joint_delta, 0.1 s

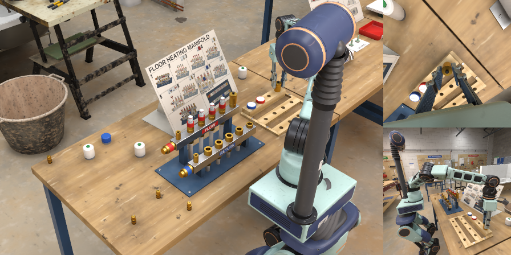R joints 70 67 55 60 -51 75 7, 478 -469 75, 0 0 -100, -50 -87 0, 28. Torso joints 323. Base. Camera -569 1048 1253, 57 -54 -62, -69 -72 0

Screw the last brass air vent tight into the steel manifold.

R502488504501507510491472
